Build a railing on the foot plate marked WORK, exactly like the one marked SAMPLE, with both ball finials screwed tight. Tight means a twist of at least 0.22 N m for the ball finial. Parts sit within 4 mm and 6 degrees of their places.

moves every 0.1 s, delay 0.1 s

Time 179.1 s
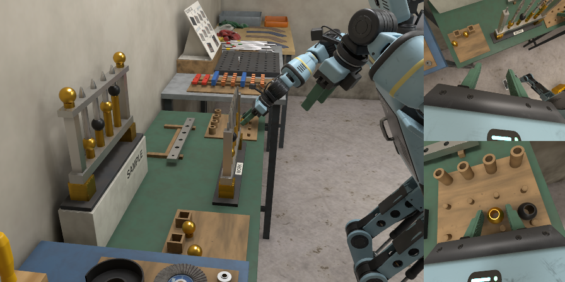C526 R535678661433574509514501599035e631593682 L559583470464586535568499573056e618577400

R500500500500500500465
R500499500
R500492500
R500482500e503488502
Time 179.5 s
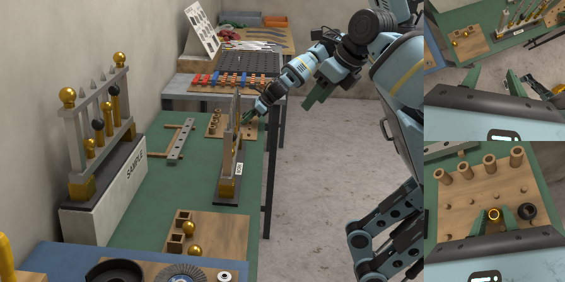C526 R535675661433574509514501599035e631593682 L559583470464586535568499573056e618577400

R501470495
R502463488
R504463475
R505466463
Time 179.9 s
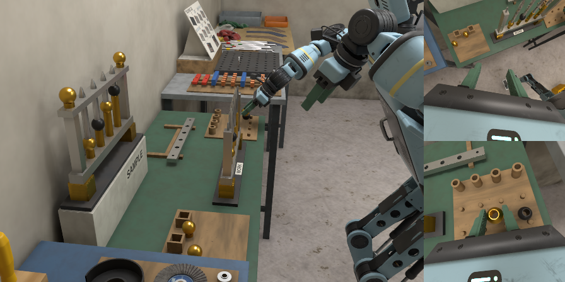C526 R536662655433574509514501599035e634587683 L559583470464586535568499573056e618578400

R505468457
R504469456e486487495
R504469456e481485492
R503468456e478484490
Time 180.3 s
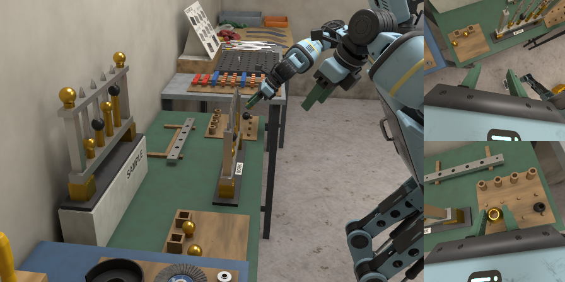C526 R538648636433574509514500599035e628582681 L559583470464586535568499573056e618578400

R502468456 Le502499500
R499468456
R496468456
R493469457
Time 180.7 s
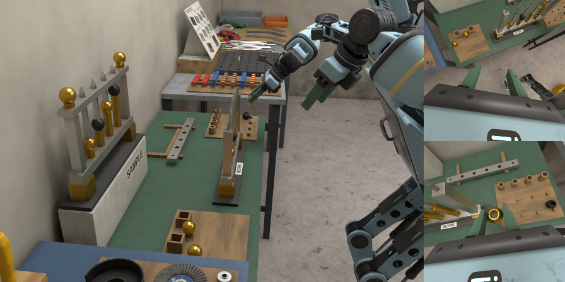C526 R538634617434574509514500599035e617574674 L559583470464586535568499573056e618577399

R490467457
R488468458e470477470
R485468459e472477468
R483468459e474479466
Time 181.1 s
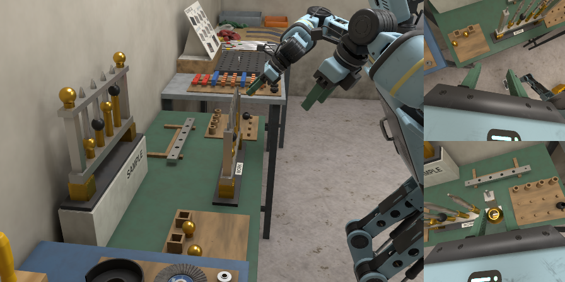C526 R533619598434574509514500599035e603565662 L559583470464586535568500573056e618577399

R481469460e476482465
R480469461500500501500e479482464
R479469461e481483462
R480471462e483486462
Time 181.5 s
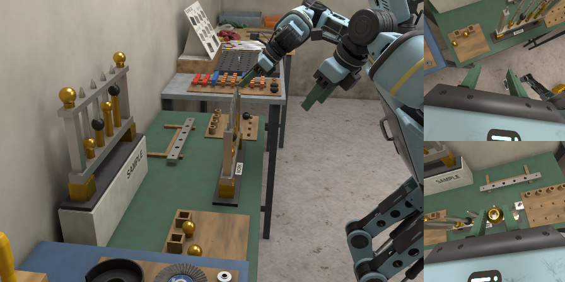C526 R524606581434574509514500599035e594557645 L559583470464587535568500573056e618577400

R483484467e485493467
R486498473e487499473
R491510484
R496516494
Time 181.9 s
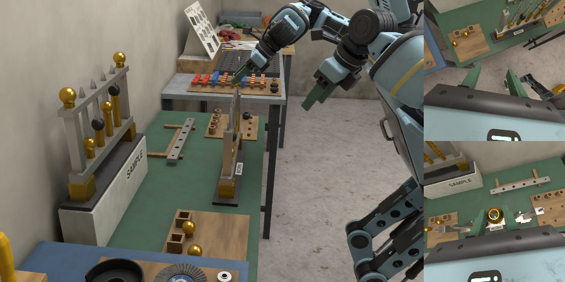C526 R517605569434574509514500599035e588556634 L559583470464586535568499573056e618577399

R499511499
hold
hold
R500506501
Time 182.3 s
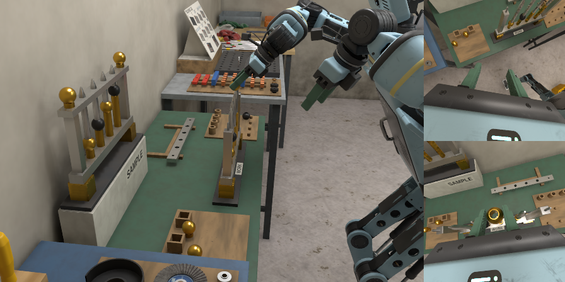C526 R517606569433574509514501599035e587557633 L559583470464586535568499573056e618577399

R500511502
R500515502
R500516501
R500519500
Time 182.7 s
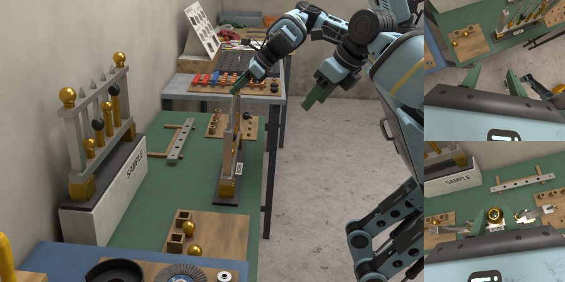C526 R518612569433574509514501599035e586560634 L559583470464586535568499573056e618577399

R500521499e497508499
R501527499e496510498
R501532500e495515499
R500535501e494518498
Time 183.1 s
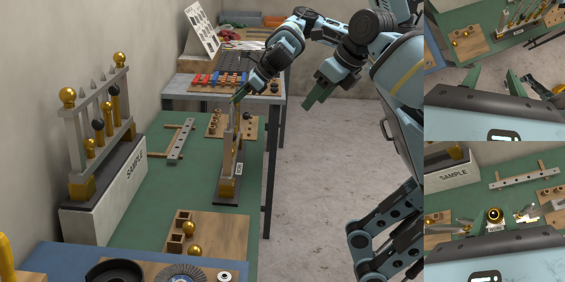C526 R518624569433574509514501599035e584565634 L559583470464586535568500573056e618577399

R500535500e495520499
R500528500499500500500e496515498
R500520500
R501514500
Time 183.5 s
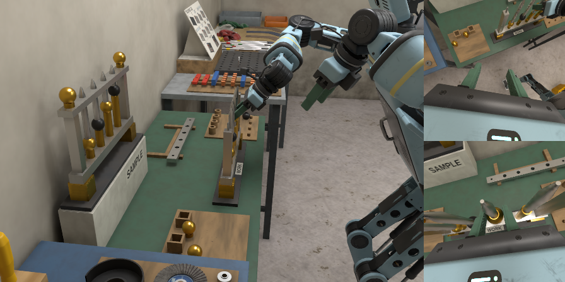C526 R518637569434574508514501599035e583572633 L559583470464586535568499573056e618577399

R501511500
R500506500
hold
hold
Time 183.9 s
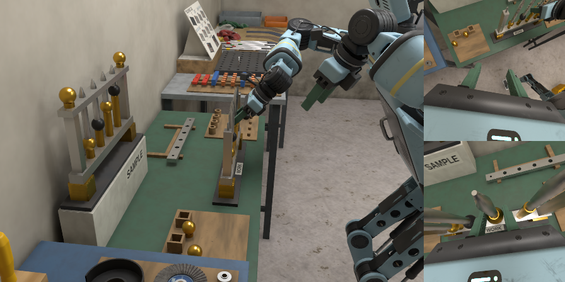C526 R518639569434574508514501599035e582574633 L559583470464586535568499573056e618577399

R500500500500500500514
hold
hold
hold
R501499500
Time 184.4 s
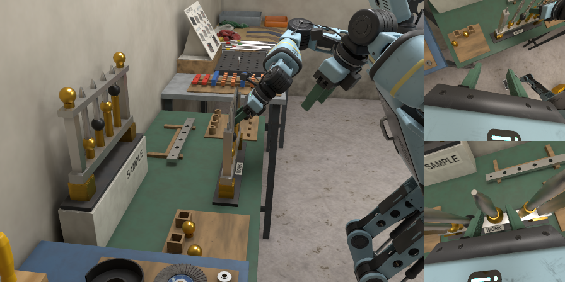C526 R518639569434574508514501599049e582574633 L559583470464586535568499573056e618577399

R506494500
R511487499
R516477498
R519471498e506479505
